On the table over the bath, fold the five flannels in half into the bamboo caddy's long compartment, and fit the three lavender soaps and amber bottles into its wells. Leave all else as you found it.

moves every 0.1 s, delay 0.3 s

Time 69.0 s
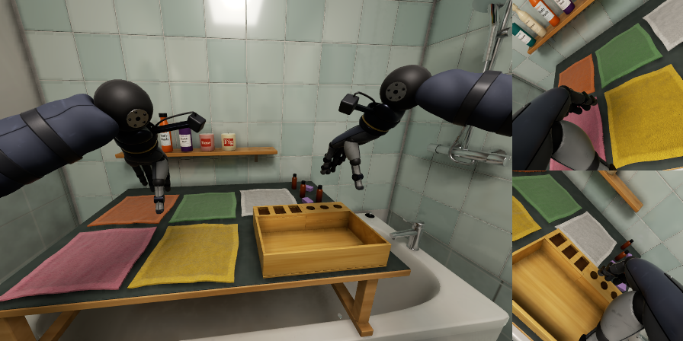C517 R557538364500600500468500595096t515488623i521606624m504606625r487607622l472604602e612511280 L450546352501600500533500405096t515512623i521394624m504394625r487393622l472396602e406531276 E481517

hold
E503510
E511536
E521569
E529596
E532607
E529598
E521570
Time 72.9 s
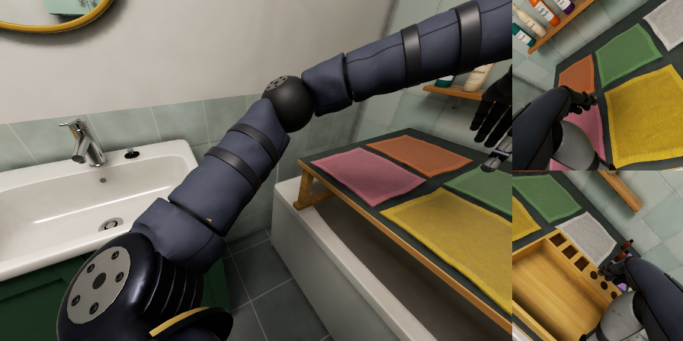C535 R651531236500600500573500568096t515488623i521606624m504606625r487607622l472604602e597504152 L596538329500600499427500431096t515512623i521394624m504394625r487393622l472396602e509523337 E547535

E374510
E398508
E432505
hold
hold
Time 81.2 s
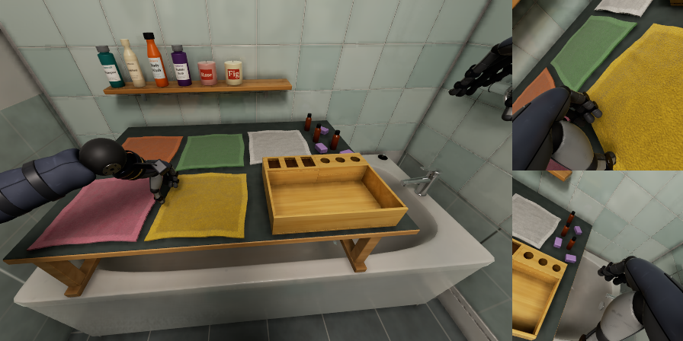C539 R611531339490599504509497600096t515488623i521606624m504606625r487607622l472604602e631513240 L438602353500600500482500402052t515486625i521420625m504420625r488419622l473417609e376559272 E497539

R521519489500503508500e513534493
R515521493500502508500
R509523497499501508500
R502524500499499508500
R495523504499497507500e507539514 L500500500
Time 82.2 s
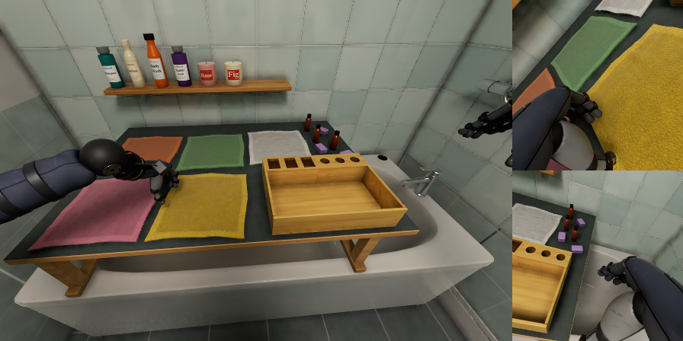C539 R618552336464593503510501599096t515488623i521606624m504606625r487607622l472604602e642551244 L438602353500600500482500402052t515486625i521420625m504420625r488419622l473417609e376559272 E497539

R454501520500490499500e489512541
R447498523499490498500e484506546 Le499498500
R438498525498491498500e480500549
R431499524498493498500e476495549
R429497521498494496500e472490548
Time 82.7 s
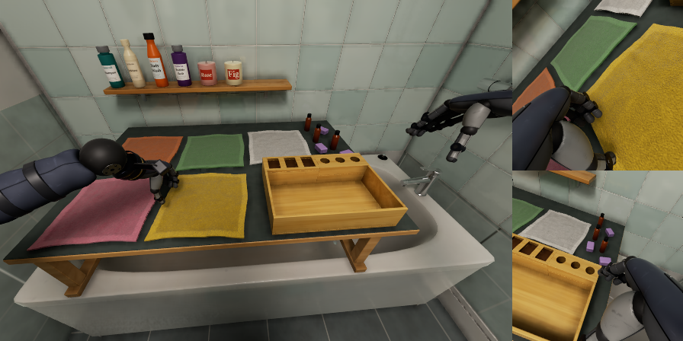C539 R595554347463593495491502600096t515488623i521606624m504606625r487607622l472604602e636560267 L438602353500600500482500402052t515486625i521420625m504420625r488419622l473417609e376559272 E497539

R430495516499495494500e470484545
R433494510500496493500e469480538 Le500501500
R438493505502497492500e468477533
R443492502503498491500e469476528 Le500497501
R449492500504498491500e470475523
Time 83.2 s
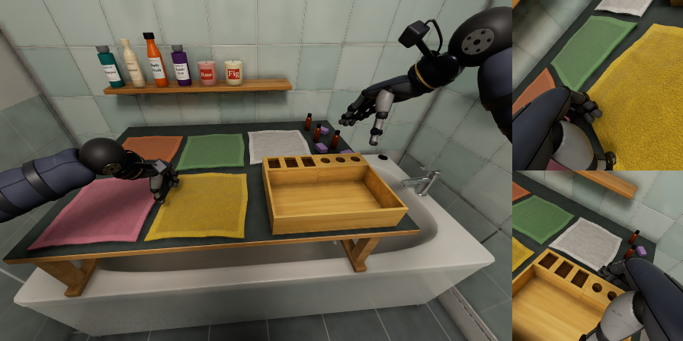C539 R557552356473596488480507598096t515488623i521606624m504606625r487607622l472604602e620553292 L438601353500600500482500402052t515486625i521420625m504420625r488419622l473417609e376559272 E497539

R456493498504498491500e472475518
R463495497504499492500e475476513
R469495497504500493500e478480510
R475496497504500494500e480483508
R480497497504500495500e485486505
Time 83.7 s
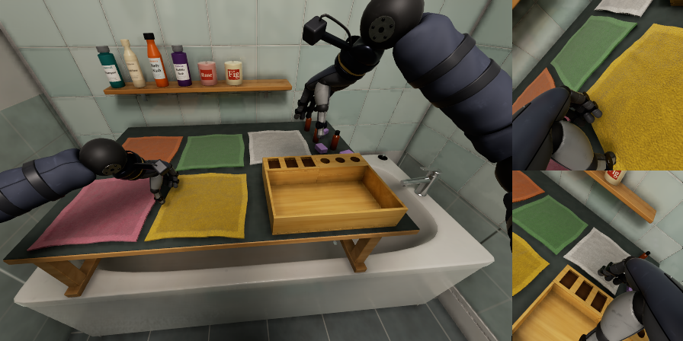C539 R531548357491599493478504597096t515488623i521606624m504606625r487607622l472604602e604539304 L438602353500600500482500402052t515486625i521420625m504420625r488419622l473417609e376558272 E497539

R486497498503500496500e489489503
R491498498502500498500e492493502
R496499499501500499500e498497500
hold
R500500500
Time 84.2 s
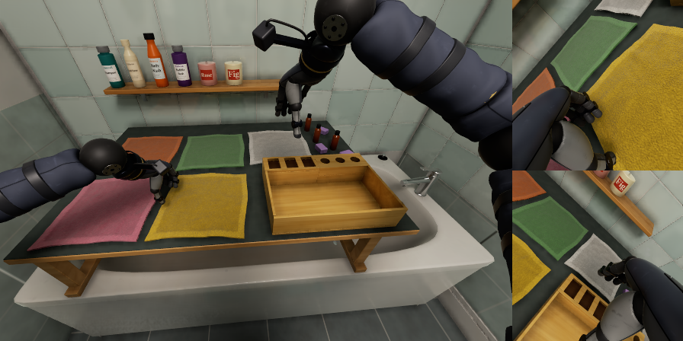C539 R521547356500600500479500598096t515488623i521606624m504606625r487607622l472604602e597532307 L438602353500600500482500402052t515486625i521420625m504420625r488419622l473417609e376558272 E497539

hold
hold
R495503499t500501500i500499500m500499500r500499500l500499500
R490506499t500502501i500498501m500497500r500497500l500498501
R484510499t500507502i500495501m500496500
R480514499t500504501i500496501m500496500r500497500l500499501
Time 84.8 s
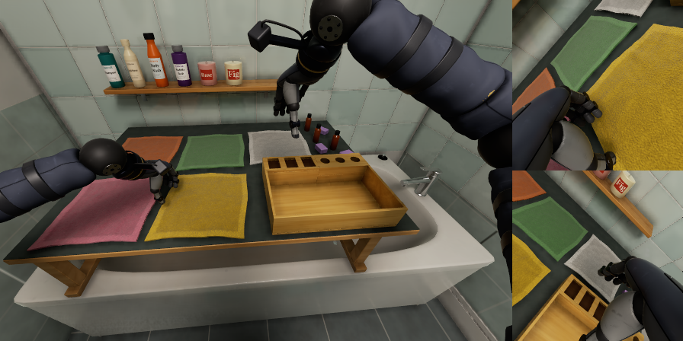C539 R520547356500600500479500598096t515488623i521605624m504606625r487606622l472604602e596532307 L438602353500600500482500402052t515486625i521420625m504420625r488419622l473417609e376558272 E497539

R476519499500499500500t500506501i500497501m500500501r500497500l500498501
R474521499t500509501i500496501m500499500r500495500l500496502
R474523499t500501500i500499500
R475524499t500506501i500496501m500496500r500495500l500496502
R477524499t500499499i500500499r500497500l500502499
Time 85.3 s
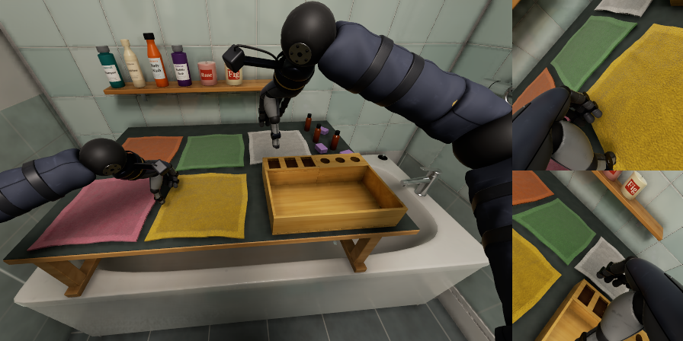C539 R509556355500600500478500597089t515497625i521599626m504603626r488601622l472600604e588535311 L438602353500600500482500402052t515486625i521420625m504420625r488419622l473417609e376558272 E497539

R479525499t500501499i500498499m500495500r500495500l500498501
R481526499500499500500t500500499i500499499l500496502e488508505
R483526499t500503500i500496500m500496500r500495500
R486526500t500504500i500495500m500495500
R487528499t500504500i500495500m500495500r500495500l501497501
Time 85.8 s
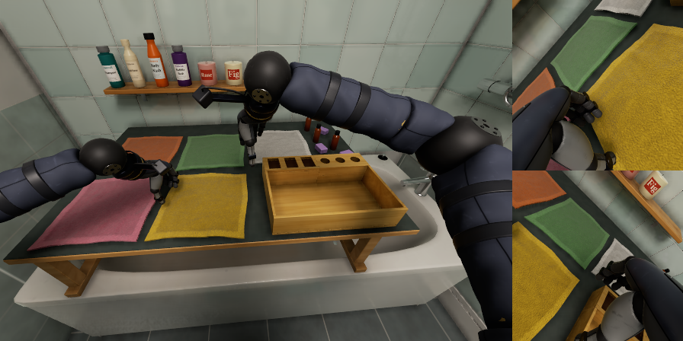C539 R496570355500600500477500597081t515500624i521596625m504597625r488594622l472597606e580540315 L438602353500600500482500402052t515486625i521420625m504420625r488419622l473417609e376558272 E497539

R488529500t500504500i500496500m500495500l500496501
R488530500t500504500i500495500m500495500r500495500l500497501
R490531499t500504500i500495500m500495500r500496500l500494501
R491531499t500504500i500495500m500495500r500495500l500493501
R493529499500499500500t500504500i500495500m500495500e497513501
